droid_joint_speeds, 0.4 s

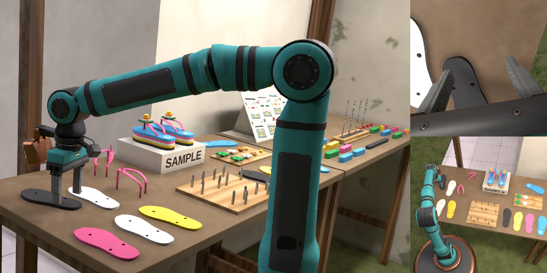R joints -39 -2 114 0 68 3, 486 348 52, 0 0 -100, -60 80 0, 73. Camera -636 732 526, 80 -55 -25, -54 -83 11

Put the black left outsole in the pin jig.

[0.03, 0.03, -0.03, 0.00, 0.00, -0.03, 0.34]
